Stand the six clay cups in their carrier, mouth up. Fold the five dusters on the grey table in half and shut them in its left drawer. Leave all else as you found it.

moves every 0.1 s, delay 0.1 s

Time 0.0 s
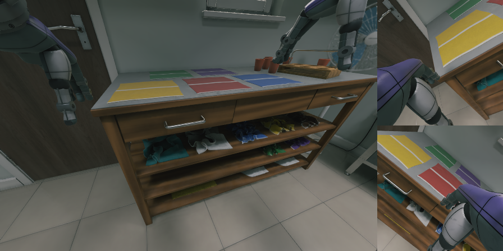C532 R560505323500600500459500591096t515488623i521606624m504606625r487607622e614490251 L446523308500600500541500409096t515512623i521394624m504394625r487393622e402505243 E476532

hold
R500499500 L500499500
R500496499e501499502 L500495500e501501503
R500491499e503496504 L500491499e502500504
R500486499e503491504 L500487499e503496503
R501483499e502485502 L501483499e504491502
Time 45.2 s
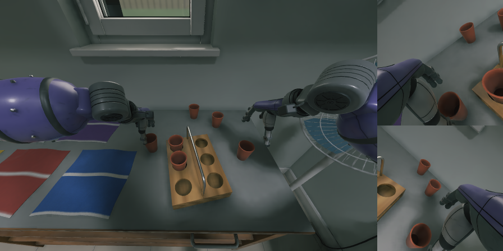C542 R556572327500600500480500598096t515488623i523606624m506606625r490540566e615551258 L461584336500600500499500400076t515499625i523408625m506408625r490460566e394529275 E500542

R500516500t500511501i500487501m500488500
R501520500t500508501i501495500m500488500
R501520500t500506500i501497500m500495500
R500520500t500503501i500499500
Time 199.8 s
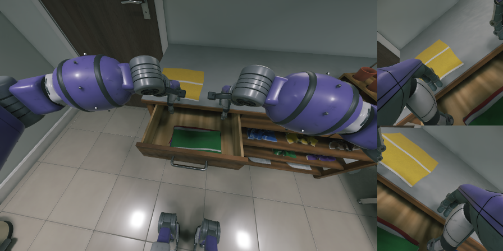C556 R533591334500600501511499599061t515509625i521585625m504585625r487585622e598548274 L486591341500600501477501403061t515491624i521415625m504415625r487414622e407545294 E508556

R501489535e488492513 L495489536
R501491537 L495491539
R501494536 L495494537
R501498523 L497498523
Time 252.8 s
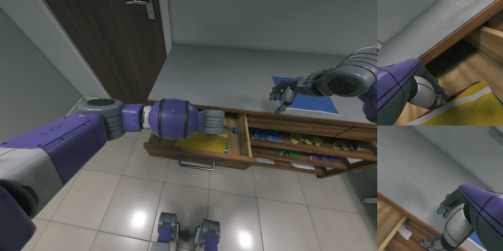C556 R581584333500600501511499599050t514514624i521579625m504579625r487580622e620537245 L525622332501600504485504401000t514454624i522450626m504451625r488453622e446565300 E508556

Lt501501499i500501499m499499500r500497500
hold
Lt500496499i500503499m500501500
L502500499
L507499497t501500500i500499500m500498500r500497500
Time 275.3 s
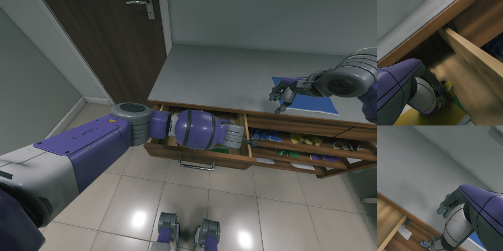C556 R581585333500600501511499599050t514514624i521579625m504579625r487580622e620537245 L541633327501600503485503401000t517455620i520440625m504441624r488443622e463567298 E508556

Li500518493m501508497
Lt502481491i500519493m500509497r500502500
hold
Lm500509496r500502500
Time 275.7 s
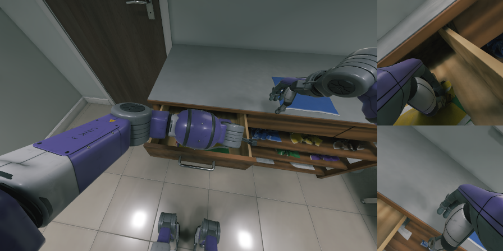C556 R581585333500600501511499599050t514514624i521579625m504579625r487580622e620537245 L541633327501600503485503401000t516456620i519441625m504442625r488445622e463567298 E508556

Lt503479490i501519492m501509496
L500500500r500502500
L499494500i501520492
L499489499
L499487499m500510496
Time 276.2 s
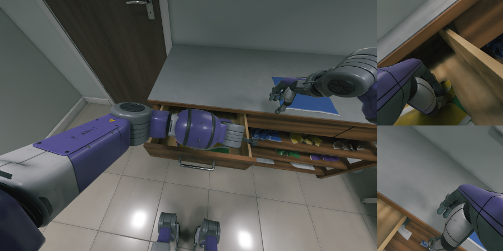C556 R581585333500600501511499599050t514514624i521579625m504579625r487580622e620537245 L541632327501600503485503401000t516456621i519441625m504442625r487447622e463567299 E508556

L500486499
L499485500t502478489e499491506
L499485500i501521491r500501500
L499486499
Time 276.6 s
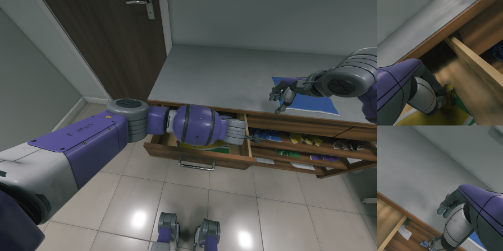C556 R581585333500600501511499599050t514514624i521579625m504579625r487580622e620537245 L541626327501600503485503401000t516456621i519441626m504443625r487448622e462564300 E508556

L500488499t502477489m501510495
L500493500i495520492
L500498500
Li494521491r500501499
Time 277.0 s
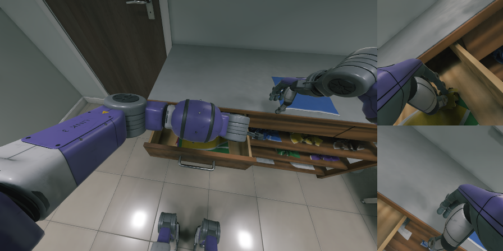C556 R581585333500600501511499599050t514514624i521579625m504579625r487580622e620537245 L541621326501600503485503401000t519456621i525441626m504443626r487448622e461562302 E508556

Lt501477488i496522491m501511495
Lr500501500
Li503522491
hold
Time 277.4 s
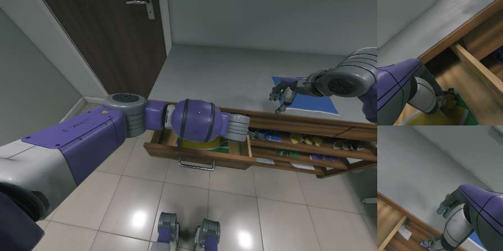C556 R581585333500600501511499599050t514514624i521579625m504579625r487580622e620537245 L541621326501600503485503401000t517456622i516441626m504445625r487449621e461562302 E508556

Lt501476488
Lr500501500
hold
hold
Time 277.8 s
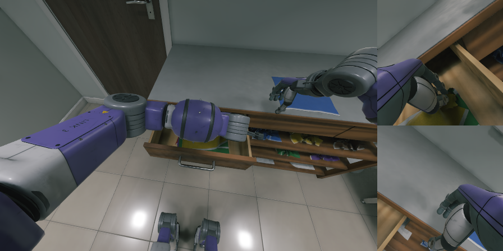C556 R581585333500600501511499599050t514514624i521579625m504579625r487580622e620537245 L541621326501600503485503401000t521456622i525441626m505444626r487450622e461562301 E508556

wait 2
L500499500
L498491499
L496483499
L496478498
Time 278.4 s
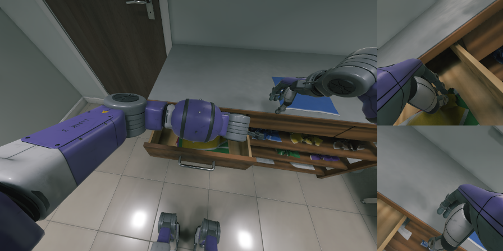C556 R581585333500600501511499599050t514514624i521579625m504579625r487580622e620537245 L540620326501600503485503401000t521456622i525441626m505444626r487450622e461561302 E508556

L495477498e495488506
L494478499e494487507
L493478499
L493477499
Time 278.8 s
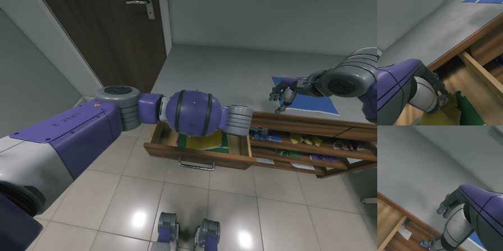C556 R581585333500600501511499599050t514514624i521579625m504579625r487580622e620537245 L538610325501600503485504401000t521456622i525441626m505444626r487450622e458557304 E508556

L493477499
L492478499501502500500
L491477500501503500500
L489476501501504500500
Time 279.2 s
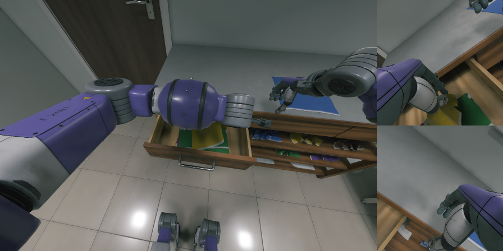C556 R581585333500600501511499599050t514514624i521579625m504579625r487580622e620537245 L535601325501600504484504401000t521456622i525441626m505444626r487450622e455553306 E508556

L488475500501504500500e485485505
L487476500502504500500e484484505
L486476501502504500500e483484504
L486476501501504500500
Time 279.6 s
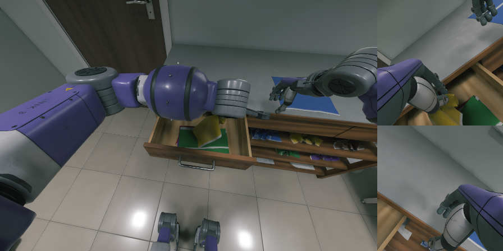C556 R581585333500600501511499599050t514514624i521579625m504579625r487580622e620537245 L530590325502600506479506402000t521456622i525441626m505444626r487450622e449547308 E508556

L486476501501504500500
L485476501501504500500
L485477501501504500500
L486476502502504499500
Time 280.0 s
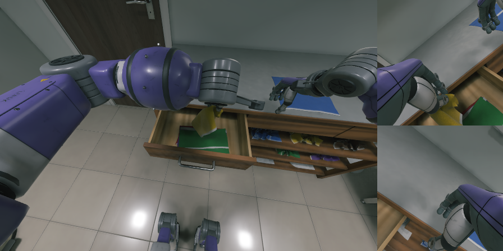C556 R581585333500600501511499599050t514514624i521579625m504579625r487580622e620537245 L524580325502600508473508404000t521456622i525441626m505444626r487450622e441542309 E508556

L488478501502504500500
L488478501501506500500
L488479502501509499500e479485497
L489480502501510499500e477486496
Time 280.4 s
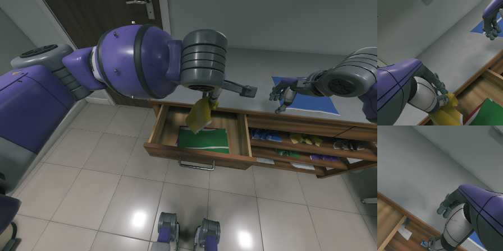C556 R581585333500600501511499599050t514514624i521579625m504579625r487580622e620537245 L519571326504599510466511406000t521456622i525441626m505444626r487450622e434537308 E508556

L489479502501510499500
L489479502501511499500
L489481503501511499500
L489481503502510498500
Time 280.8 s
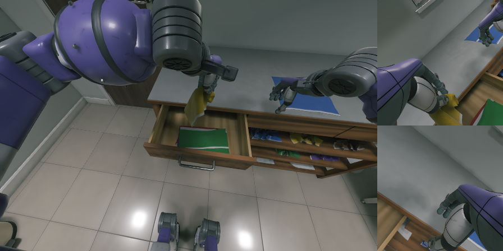C556 R581585333500600501511499599050t514514624i521579625m504579625r487580622e620537245 L514562327507599511453513413000t521456622i525441626m505444626r487450622e424532306 E508556

L489480503502510498500
L490480503501511499500
L490480503501511499500
L490481504501510499500
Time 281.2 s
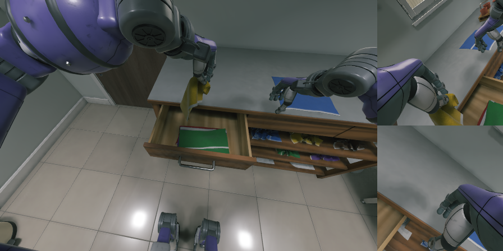C556 R581585333500600501511499599050t514514624i521579625m504579625r487580622e620537245 L510554328510599512440516421000t522456622i525441626m505444626r487450622e416530303 E508556

L490482503501510499500
L490482504501510499500
L490482504502510499500
L491483504502510499500e489493493
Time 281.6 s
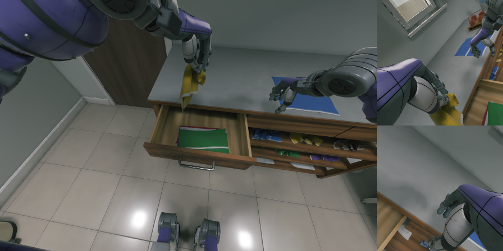C556 R581585333500600501511499599050t514514624i521579625m504579625r487580622e620537245 L506546330514598512430518431000t522456622i525441626m505444626r487450622e410527299 E508556

L492484504501510498500e489495493
L495490503e494497496
L498496501500502500500
hold
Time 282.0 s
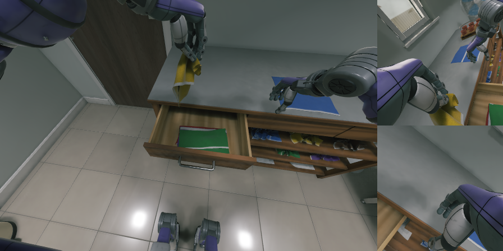C556 R581584333500600501511499599050t514514624i521579625m504579625r487580622e620537245 L502539331517598512422521441000t522455622i525441626m505444626r487450622e407525297 E508556

hold
hold
hold
hold
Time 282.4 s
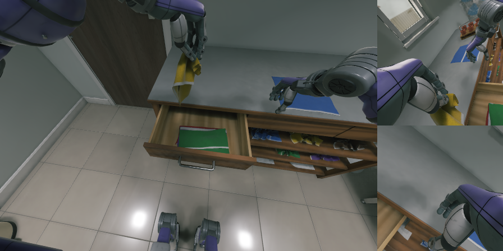C556 R581584333500600501511499599050t514514624i521579625m504579625r487580622e620537245 L502539331517598512422521441000t522455622i525441626m505444626r487450622e407525297 E508556

hold
hold
hold
hold
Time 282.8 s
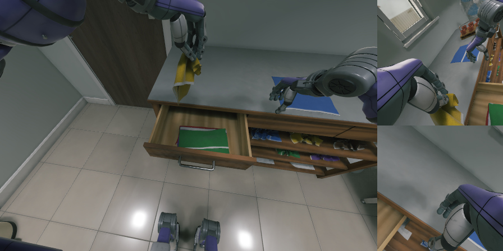C556 R581584333500600501511499599050t514514624i521579625m504579625r487580622e620537245 L502539331517598512422521441000t522455622i525441626m505444626r487450622e407525297 E508556

hold
hold
hold
hold
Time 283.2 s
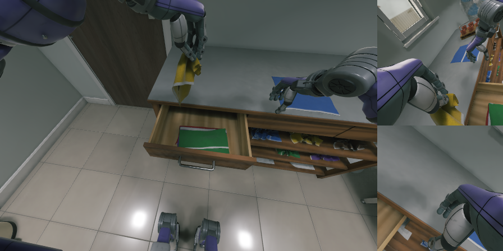C556 R581584333500600501511499599050t514514624i521579625m504579625r487580622e620537245 L502539331517598512422521441000t522455622i525441626m505444626r487450622e407525297 E508556

hold
hold
hold
hold
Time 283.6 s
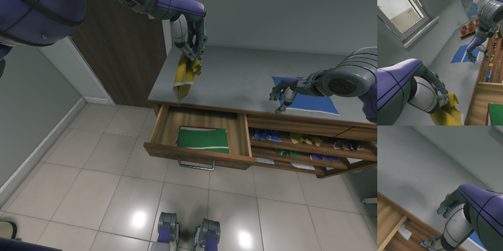C556 R581584333500600501511499599050t514514624i521579625m504579625r487580622e620537245 L502539331517598512422521441000t522455622i525441626m505444626r487450622e407525297 E508556

hold
hold
hold
hold
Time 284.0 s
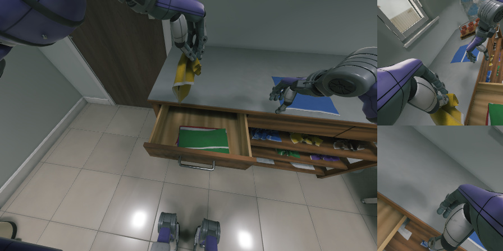C556 R581584333500600501511499599050t514514624i521579625m504579625r487580622e620537245 L502539331517598512422521441000t522455622i525441626m505444626r487450622e407525297 E508556

hold
hold
R497498499501500505500i500501500
R495495497502500511500t501499500m500501500r500501500
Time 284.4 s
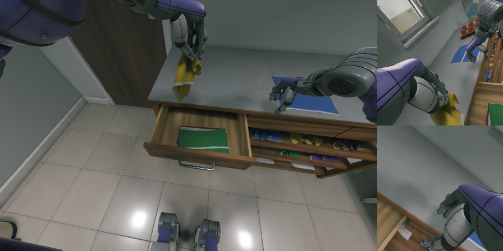C556 R581584333499600501511499599050t514514624i521579625m504579625r487580622e620537245 L502539331517598512422521441000t522455622i525441626m505444626r487450622e407525297 E508556

R494494497502500514500
R493495497501500514500i500501500e504495489
R491495497501500514500t500499500
R490495498502501514500i500501500m500501500r500501500
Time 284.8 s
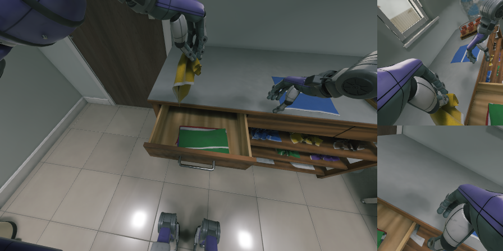C556 R577582332480598503512499599052t515514624i521580625m504580625r487581622e622536241 L502540331517598512422521441000t522455622i525441626m505444626r487450622e407525297 E508556

R490497498502501514500
R490497498501500514500t500499500i500501500
R489497498501500514500
R487498498502500514500t500499500i500501500m500501500r500501500
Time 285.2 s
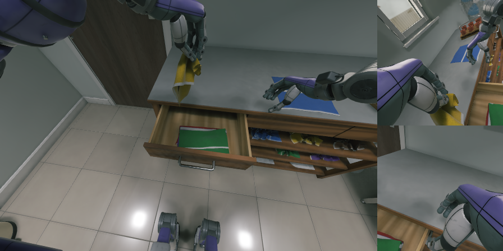C556 R572580332461592505512500599053t515513624i521581625m504581625r487581622e622535238 L502540331517598512422521441000t522455622i525441626m505444626r487450622e407525297 E508556

R487500498502501514500
R487500498501501514500
R486501498501500513500
R485501499502500512500
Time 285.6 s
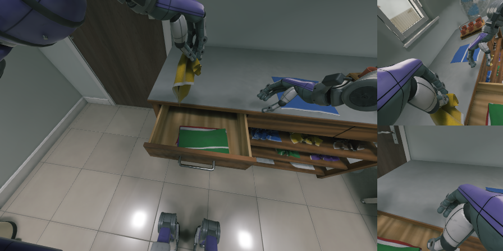C556 R566580331443582507513500599055t515512624i521582625m504582625r487582622e623536235 L502540331517598512422521441000t522455622i525441626m505444626r487450622e407525297 E508556

R484502499502500512500
R483501499502500512500
R481502499502500512500
R480502499502501512500
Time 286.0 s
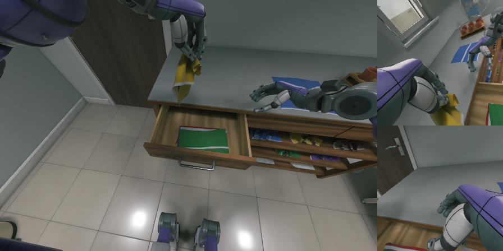C556 R558580330430571510513500599055t515512624i521582625m504582625r487582622e623538235 L502540331517598512422521441000t522455622i525441626m505444626r487450622e407525297 E508556

R479502499501501512500
R479502499501500512500
R478503500502500512500e497507506
R478503500502500512500
